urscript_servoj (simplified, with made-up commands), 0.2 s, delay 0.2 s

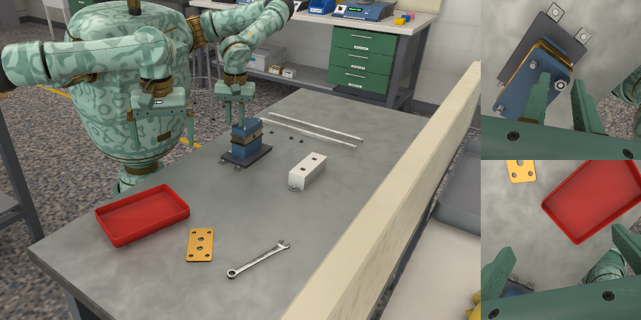R joints 125 52 -103 111 -109 111 -117, 454 -241 214, 1 0 -100, -67 -75 0, 110. L joints 121 28 -109 120 128 -87 50, 393 84 128, -1 -1 -100, -89 -46 1, 25. Torso joints 289. Base. Camera 1075 -732 629, -54 67 -51, 78 63 0
right: servoj([2.1856, 0.9031, -1.7966, 1.9380, -1.9064, 1.9450, -2.0382])
right: rq_move(0)
left: servoj([2.1045, 0.4809, -1.9054, 2.0906, 2.2339, -1.5131, 0.8744])
left: rq_move(197)
set_torso([0.289])
set_base([0.000, 0.000, 0.0000])

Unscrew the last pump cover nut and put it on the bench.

left: servoj([1.9493, 0.5090, -1.7366, 2.0828, 2.2415, -1.7177, 0.0128])
set_base([0.000, 0.000, -0.0003])
